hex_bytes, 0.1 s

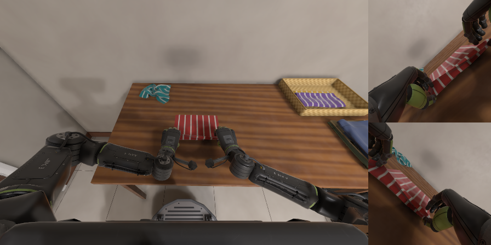R 164 560 343, 1 87 49, -14 -49 86, 17, tips 15 31 125, 21 63 125, 4 62 125, -13 63 121, -28 65 109. L -39 560 338, 1 87 49, -17 49 -86, 17, tips 15 -30 125, 21 -63 125, 4 -63 125, -13 -63 122, -28 -65 109. Base. Head 0 52. Camera 1354, 0 79 62, 100 0 0

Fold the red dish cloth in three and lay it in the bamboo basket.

8008077D8800800800D1B8008008008008008008008008008008008008008008008007FF7E3800800800D17800800800800800800800800800800800800800800800800800800800800
